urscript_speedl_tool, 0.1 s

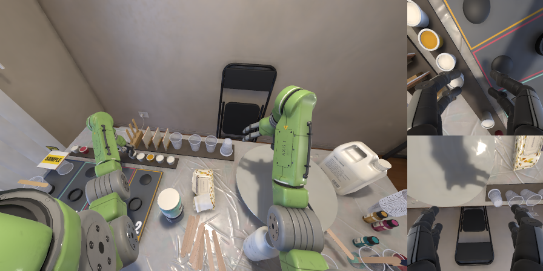R 243 485 412, 3 94 34, -99 -2 14, 126, tips 18 -74 147, 18 74 147, -18 74 147, -18 -74 147. L -424 698 457, 0 100 -1, -61 -1 -79, 52, tips 19 34 147, 18 -34 146, -18 -34 146, -18 33 146. Base. Camera 789, 0 75 66, 100 0 0

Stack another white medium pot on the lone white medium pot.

speedl(in_tool([0.000, 0.000, 0.000, 0.00, 0.00, 0.00]), a=5) # right
rq_move(0) # right
set_thumb([0.000, 0.000, 0.000]) # right
set_index([0.000, 0.000, 0.000]) # right
set_middle([0.000, 0.000, 0.000]) # right
set_ring([0.000, 0.000, 0.000]) # right
speedl(in_tool([-0.054, -0.127, 0.052, 0.00, 0.00, 0.00]), a=5) # left
rq_move(150) # left
set_thumb([0.000, 0.000, 0.000]) # left
set_index([0.000, 0.000, 0.000]) # left
set_middle([0.000, 0.000, 0.000]) # left
set_ring([0.000, 0.000, 0.000]) # left
set_base([0.000, 0.000, 0.00])
